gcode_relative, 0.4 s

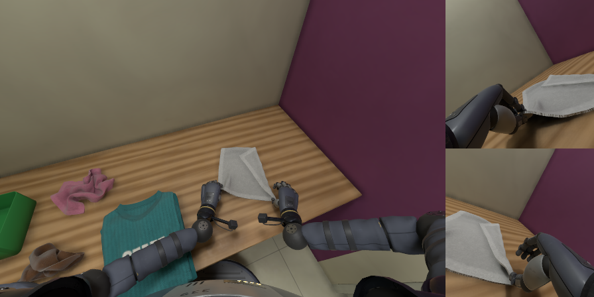R 434 -220 57, 49 7 -87, 84 -29 46, 35, tips 15 22 125, 21 72 125, 4 72 125, -13 72 122, -27 74 109. L 471 13 39, 60 -20 -78, -79 2 -61, 0, tips 17 -39 124, 22 -52 126, 3 -45 124, -12 -47 122, -28 -48 109. Base. Head 0 52. Camera 126 0 753, 62 0 -78, 0 -100 0

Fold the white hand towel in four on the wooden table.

T1 G91 G1 X11.7 Y-24.0 Z33.9 A-3.3 B8.0 C2.2 S35.1
